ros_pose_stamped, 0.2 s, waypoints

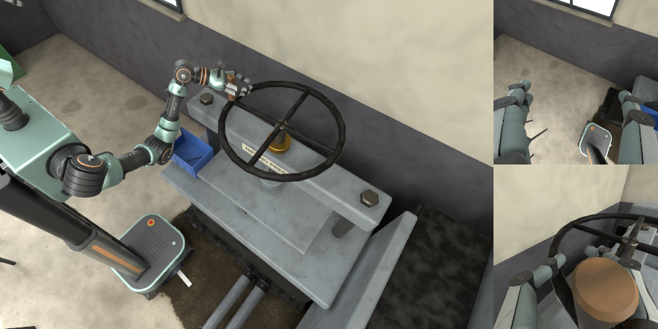R 674 -344 550, 66 -68 -33, -72 -70 0, 29, tips 0 -24 146, 12 22 146, -12 22 146. L 302 487 742, 57 29 -77, 41 -91 -4, 126, tips 0 75 145, 12 -74 147, -12 -74 147. Camera 65 -825 1247, 41 33 -85, 62 -78 0
right_pose: {position: {x: 0.6737, y: -0.3435, z: 0.5498}, orientation: {x: 0.751, y: -0.317, z: 0.533, w: 0.225}}
right_gripper: {position: 0.0286}
right_thumb: {thumb_x: 0.0000, thumb_y: -0.0238, thumb_z: 0.1457}
right_index: {index_x: 0.0115, index_y: 0.0217, index_z: 0.1464}
right_middle: {middle_x: -0.0115, middle_y: 0.0221, middle_z: 0.1464}
left_pose: {position: {x: 0.3018, y: 0.4870, z: 0.7417}, orientation: {x: -0.922, y: -0.192, z: -0.325, w: 0.087}}
left_gripper: {position: 0.1261}
left_thumb: {thumb_x: 0.0000, thumb_y: 0.0752, thumb_z: 0.1454}
left_index: {index_x: 0.0115, index_y: -0.0741, index_z: 0.1465}
left_middle: {middle_x: -0.0115, middle_y: -0.0741, middle_z: 0.1465}

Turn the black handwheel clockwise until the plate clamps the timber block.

right_pose: {position: {x: 0.7273, y: -0.3517, z: 0.5499}, orientation: {x: 0.754, y: -0.302, z: 0.542, w: 0.217}}
right_gripper: {position: 0.0563}
right_thumb: {thumb_x: 0.0000, thumb_y: -0.0372, thumb_z: 0.1455}
right_index: {index_x: 0.0115, index_y: 0.0362, index_z: 0.1469}
right_middle: {middle_x: -0.0115, middle_y: 0.0360, middle_z: 0.1463}
left_pose: {position: {x: 0.3023, y: 0.4868, z: 0.7416}, orientation: {x: -0.922, y: -0.191, z: -0.324, w: 0.088}}
